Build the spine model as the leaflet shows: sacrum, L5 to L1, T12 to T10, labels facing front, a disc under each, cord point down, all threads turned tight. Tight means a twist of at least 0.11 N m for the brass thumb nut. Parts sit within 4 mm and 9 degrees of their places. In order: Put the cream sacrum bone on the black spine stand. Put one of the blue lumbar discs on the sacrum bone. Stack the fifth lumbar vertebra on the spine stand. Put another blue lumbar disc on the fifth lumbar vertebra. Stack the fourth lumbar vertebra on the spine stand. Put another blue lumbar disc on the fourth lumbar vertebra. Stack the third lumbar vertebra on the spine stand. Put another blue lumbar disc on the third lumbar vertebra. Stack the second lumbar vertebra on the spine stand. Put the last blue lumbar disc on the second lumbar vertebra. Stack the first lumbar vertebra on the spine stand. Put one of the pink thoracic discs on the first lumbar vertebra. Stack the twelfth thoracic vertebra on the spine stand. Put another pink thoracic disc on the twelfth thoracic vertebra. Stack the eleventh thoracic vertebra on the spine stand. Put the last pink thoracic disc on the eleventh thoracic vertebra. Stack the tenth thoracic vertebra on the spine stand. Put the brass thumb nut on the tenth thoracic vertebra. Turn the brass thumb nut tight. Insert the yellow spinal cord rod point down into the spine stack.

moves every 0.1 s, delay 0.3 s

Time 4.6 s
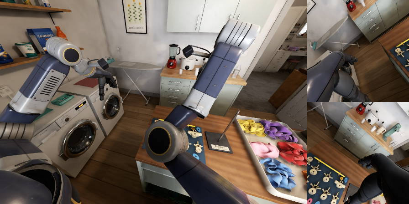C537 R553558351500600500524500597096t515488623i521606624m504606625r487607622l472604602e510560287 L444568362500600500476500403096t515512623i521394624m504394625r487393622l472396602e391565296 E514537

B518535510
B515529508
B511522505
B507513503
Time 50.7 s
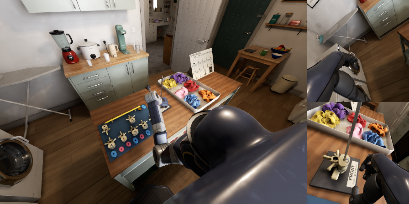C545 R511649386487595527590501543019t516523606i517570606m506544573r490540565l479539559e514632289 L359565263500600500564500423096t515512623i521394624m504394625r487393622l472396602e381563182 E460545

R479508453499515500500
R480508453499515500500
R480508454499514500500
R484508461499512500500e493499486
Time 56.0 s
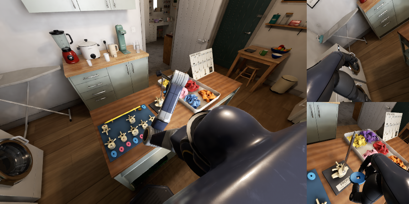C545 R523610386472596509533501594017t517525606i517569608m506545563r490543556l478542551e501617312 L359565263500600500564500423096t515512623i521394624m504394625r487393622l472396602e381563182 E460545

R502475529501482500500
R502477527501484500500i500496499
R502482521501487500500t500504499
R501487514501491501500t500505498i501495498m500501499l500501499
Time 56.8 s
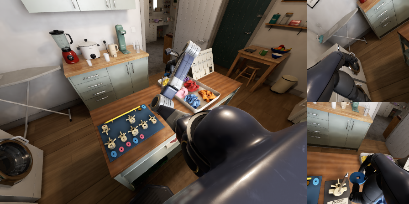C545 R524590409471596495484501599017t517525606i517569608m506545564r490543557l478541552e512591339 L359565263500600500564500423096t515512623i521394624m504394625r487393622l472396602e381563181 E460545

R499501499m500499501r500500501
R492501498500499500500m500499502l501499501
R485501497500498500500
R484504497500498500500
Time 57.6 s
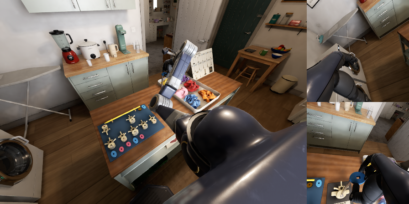C545 R518591408471596494482500598017t517525606i517569607m506544565r490542558l478541552e509593337 L360565263500600500564500423096t515512623i521394624m504394625r487393622l472396602e381563182 E460545

hold
hold
R501505499
R501510499
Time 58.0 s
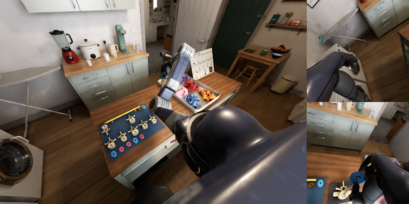C545 R517593408471596494481500598017t517525606i517569607m506544565r490542558l478541552e509594336 L360565263500600500564500423096t515512623i521394624m504394625r487393622l472396602e381563182 E460545

R501513499
R501514499
R500522499
R500532499e497515489
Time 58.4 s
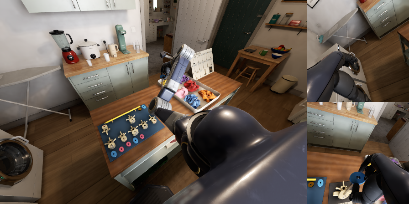C545 R517595408471596494481500598017t517525606i517569607m506544565r490542558l478541552e509595335 L360565263500600500564500423096t515512623i521394624m504394625r487393622l472396602e381563182 E460545

R501543500
R501551500
R501555499
R501555499
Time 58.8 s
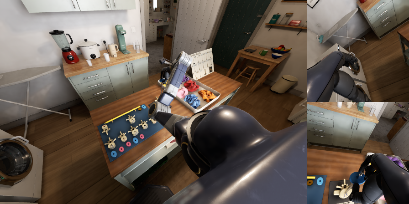C545 R517607408471595494481500598017t517525606i517569607m506544565r490542558l478541552e508603330 L360566263500600500564500423096t515512623i521394624m504394625r487393622l472396602e381563182 E460545

R501555499
R501553499t500504499i501496499
R501546499t500503499i501497499
R501536499t500504499i501496499e501508491
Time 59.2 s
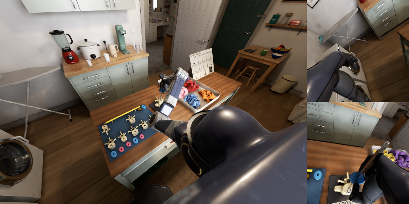C545 R517631408471595494481501598017t517525606i517569607m506544565r490542558l478541552e510614321 L360566263500600500564500423096t515512623i521394624m504394625r487393622l472396602e381563182 E460545

R501523499t500505499i501495499m500501499r500500499l500501499
R500512499t500503499i500497499
R500505499t500501500i500499500m500500499l501500500
R501502499t500499500i500501500m500499501r500500501l500499501
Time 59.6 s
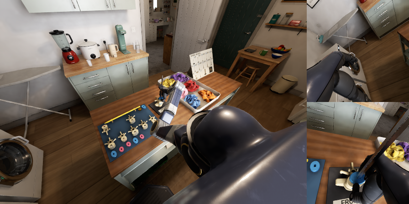C545 R517648408471595494481501598017t517525606i517569607m506544565r490542558l478541552e511618317 L359566263500600500564500423096t515512623i521394624m504394625r487393622l472396602e381563182 E460545

Rt500498500i500502500
Rt500496500i500504500
Rt499495500i499505500
Rt499495500i499507500m500500504r500500502l501499502
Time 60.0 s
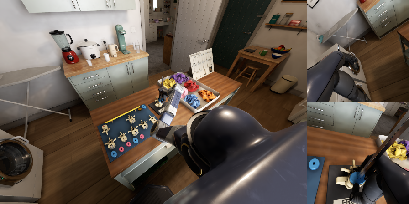C545 R517651408471596494481500598018t517525606i517570608m506544564r490542557l478541552e511618316 L359566263500600500564500423096t515512623i521394624m504394625r487393622l472396602e381563182 E460545

Ri499505500m500500506l501499504
Rt500498500i500502500m500500506r500497504l501499503
R500500500m500500505r500498504
Ri500499500r500498504l500500502
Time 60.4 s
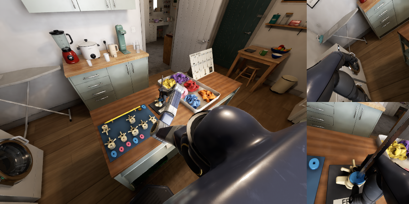C545 R517651408471596494481500598025t516519606i517575607m506544566r490542558l478540553e511618316 L359566263500600500564500423096t515512623i521394624m504394625r487393622l472396602e381563182 E460545

Rm500500502r500500502
Rr500500502l500500502
Rr500500502l500500502
hold
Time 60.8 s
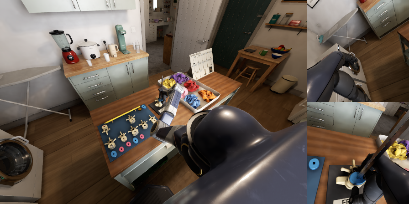C545 R517651408471596494481500598028t516518606i517577607m506544573r490540564l478539557e511618316 L359566263500600500564500423096t515512623i521394624m504394625r487393622l472396602e381563182 E460545

R501499499l501500501
R504492500l501500501
R509484500t499496503i499504503
R521478498500501500500t499495504i499504504
R529477493500504500500
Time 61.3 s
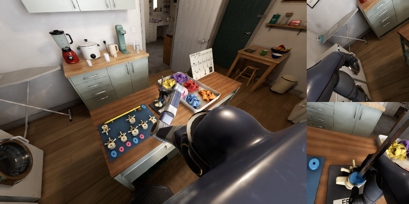C545 R517650408471596494481500598028t516518606i516576607m506544574r490540566l479539559e511618317 L359566263500600500564500423096t515512623i521394624m504394625r487393622l472396602e381563182 E460545

R520486475500509500500
R503497457499513500500
R485503451499515500500
R474506454500515500500
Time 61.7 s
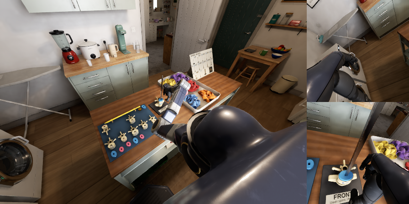C545 R526641406471596496486500599034t515513610i515580611m506544574r490540566l479539560e512617319 L359566263500600500564500423096t515512623i521394624m504394625r487393622l472396602e381563181 E460545

R467509458500515500500e500523438
R464510461499515500500
R463510463499515500500
R462510465499515500500
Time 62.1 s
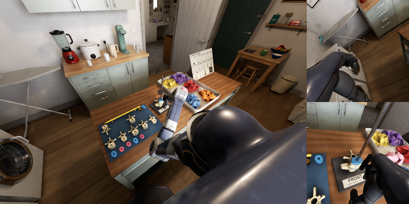C545 R516643384471596503511500599035t515513610i515580611m506544574r490540566l479539560e510630291 L359566263500600500564500423096t515512623i521394624m504394625r487393622l472396602e381563182 E460545

R462509465500515501500
R462509465500515501500
R462509465500515501500
R461510465499515500500
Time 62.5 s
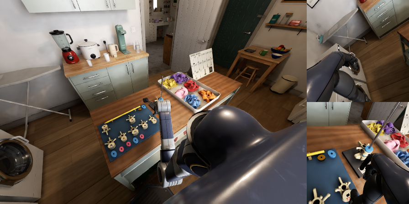C545 R499647369473596510533500594035t515513610i515580611m506544574r490540566l479539560e523636272 L359566263500600500564500423096t515512623i521394624m504394625r487393622l472396602e381563182 E460545

R461511465499515500500
R461510465499515500500
R463512466499514501500
R466515470499513501500
